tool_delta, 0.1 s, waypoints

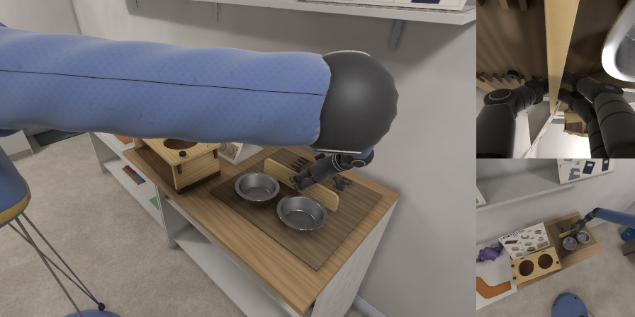R 222 614 777, -46 74 49, -72 1 -70, 6, tips 0 -17 176, 15 12 178, -15 12 178. Base. Camera 685, 0 56 83, 100 0 0

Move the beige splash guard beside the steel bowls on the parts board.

R500500499499501501494t500524488i500481491m500482491 B500500500
